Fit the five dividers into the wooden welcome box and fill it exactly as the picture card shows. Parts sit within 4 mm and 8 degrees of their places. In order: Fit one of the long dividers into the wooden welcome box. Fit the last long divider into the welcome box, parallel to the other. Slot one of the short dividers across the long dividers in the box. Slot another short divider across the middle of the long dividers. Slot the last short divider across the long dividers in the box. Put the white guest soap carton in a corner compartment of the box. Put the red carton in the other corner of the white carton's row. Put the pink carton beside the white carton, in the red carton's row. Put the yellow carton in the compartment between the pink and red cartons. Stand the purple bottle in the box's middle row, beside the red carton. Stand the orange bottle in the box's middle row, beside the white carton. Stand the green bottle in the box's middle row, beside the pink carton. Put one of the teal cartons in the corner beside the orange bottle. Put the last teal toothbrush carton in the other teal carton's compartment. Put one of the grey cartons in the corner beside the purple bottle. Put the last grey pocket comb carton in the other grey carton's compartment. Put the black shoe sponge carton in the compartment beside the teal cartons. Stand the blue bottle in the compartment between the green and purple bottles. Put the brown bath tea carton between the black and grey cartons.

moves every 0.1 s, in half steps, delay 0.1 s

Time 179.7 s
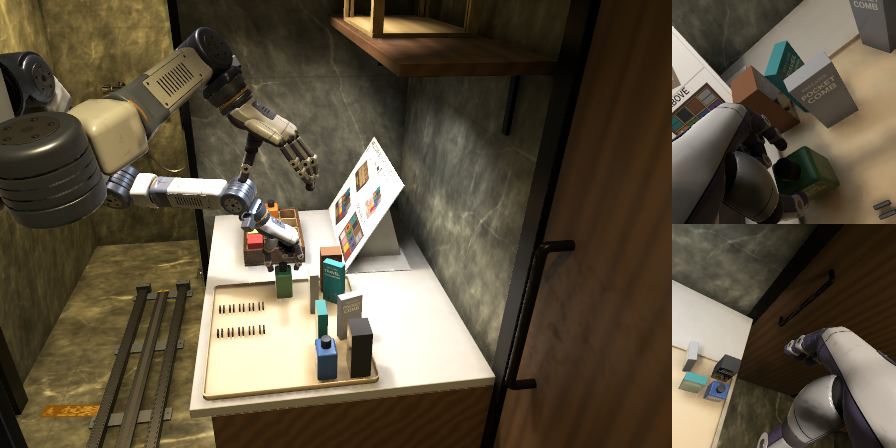C527 R477579447500600500600500494096t515488623i521606624m504606625r487607622l472604602e428546369 L468670517497600500402497480032t515486624i515421626m507457574r490460566l479460559e365621530

hold
hold
hold
Lt500495500i500505500
hold
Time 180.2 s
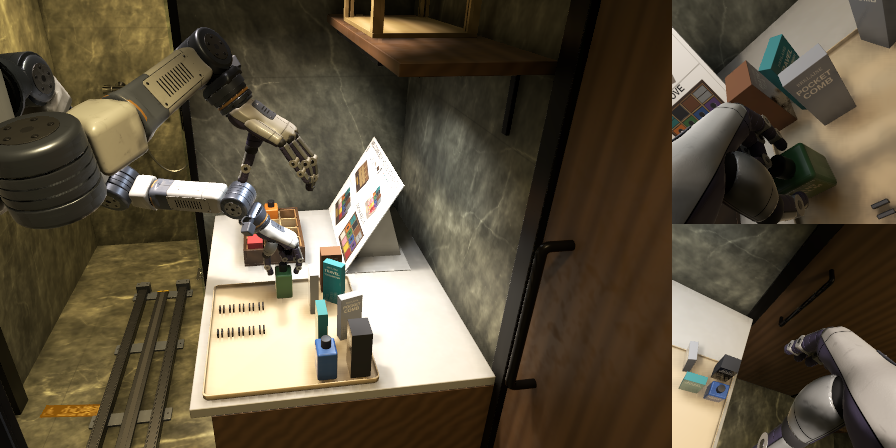C527 R477579447500600500600500494096t515488623i521606624m504606625r487607622l472604602e428546369 L468672517497600500402497480031t515485624i515422626m507457574r490460566l479460559e364621530

Li500505500
Lt500496500i500506500
Li500506500
Li500504499
Lt501489498i501512497m500500498r500500498l500500498
Lt501480496i502519495m500500497r500500497
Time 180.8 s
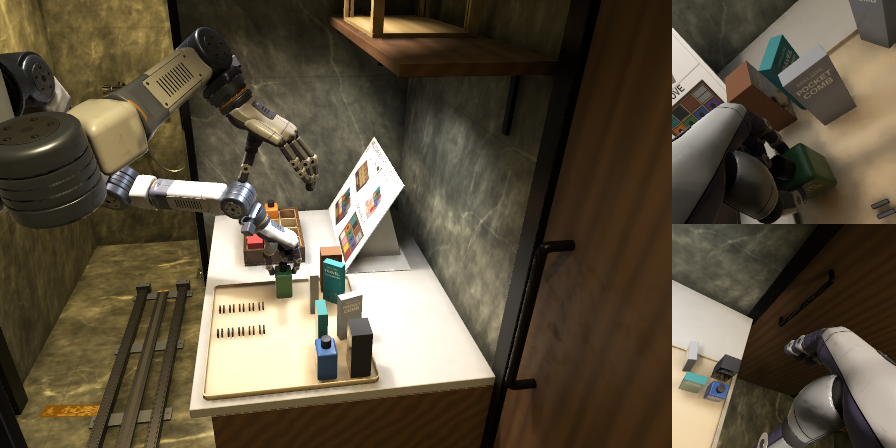C527 R477579447500600500600500494096t515488623i521606624m504606625r487607622l472604602e428546369 L468672517497600500402497480024t515481624i515428625m507456574r490460566l479460559e364621530

L500488500t502478495i503520495m500500497l501500497
L500466500t502478495i503522494m500500497r500500497
L501440502m500500497r500500497l501499498
L500420506m500500497l500500498
